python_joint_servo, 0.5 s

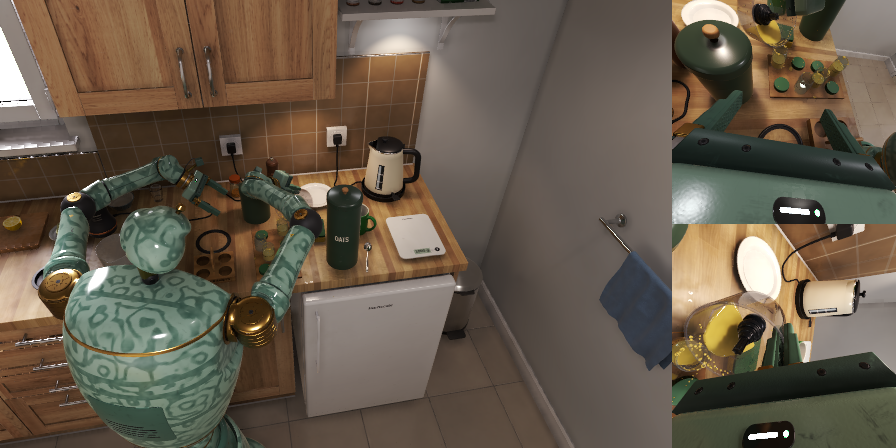R joints 111 17 -108 72 78 -98 -144, 720 -198 169, 69 -47 -55, 44 -32 84, 3. L joints 105 30 -95 69 -60 66 106, 615 47 162, 7 -78 -62, -99 -12 5, 110. Torso joints 297. Base. Camera -591 -523 1215, 74 10 -67, 16 -99 2
right.servo_j([1.942, 0.298, -1.883, 1.258, 1.359, -1.705, -2.506])
right.gripper.move(0.003)
left.servo_j([1.826, 0.516, -1.664, 1.212, -1.050, 1.149, 1.856])
left.gripper.move(0.110)
torso.move(0.297)
base.move(0.000, 0.000, 0.000)

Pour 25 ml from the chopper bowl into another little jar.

right.servo_j([1.942, 0.298, -1.882, 1.260, 1.359, -1.707, -2.505])
right.gripper.move(0.000)
left.servo_j([1.826, 0.517, -1.664, 1.213, -1.050, 1.148, 1.857])
